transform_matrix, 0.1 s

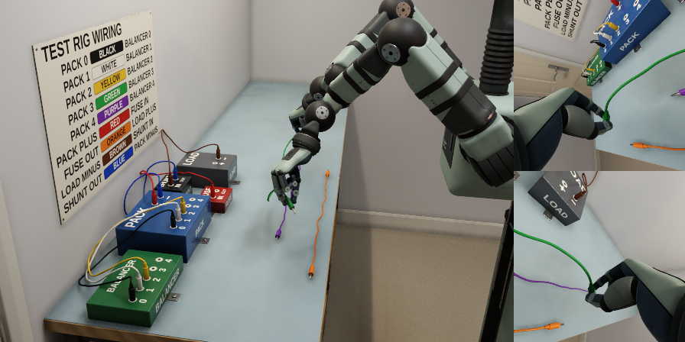R 503 -246 149, -18 -28 -94, 83 -56 1, 2, tips 12 28 105, 13 48 105, 5 38 54, -8 35 49. L 488 192 148, -19 27 -94, -82 -57 0, 1, tips 12 -30 105, 13 -50 106, 5 -37 55, -9 -35 49. Base. Camera 367 1247 678, 17 -90 -40, -98 -19 1
right matrix: 0.535 0.826 -0.176 0.503 0.778 -0.563 -0.279 -0.246 -0.329 0.012 -0.944 0.149; gripper: 0.002; thumb: 0.012 0.028 0.105; index: 0.013 0.048 0.105; middle: 0.005 0.038 0.054; ring: -0.008 0.035 0.049
left matrix: 0.538 -0.821 -0.193 0.488 -0.774 -0.571 0.272 0.192 -0.334 0.003 -0.943 0.148; gripper: 0.001; thumb: 0.012 -0.030 0.105; index: 0.013 -0.050 0.106; middle: 0.005 -0.037 0.055; ring: -0.009 -0.035 0.049
base: 0.000 0.000 0.000

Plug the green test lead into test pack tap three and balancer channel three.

right matrix: 0.622 0.781 -0.049 0.516 0.777 -0.624 -0.080 -0.199 -0.093 0.011 -0.996 0.176; gripper: 0.000; thumb: 0.013 0.035 0.103; index: 0.014 0.042 0.103
left matrix: 0.630 -0.775 -0.058 0.505 -0.771 -0.633 0.071 0.190 -0.091 0.000 -0.996 0.176; gripper: 0.000; thumb: 0.013 -0.038 0.102; index: 0.014 -0.043 0.103
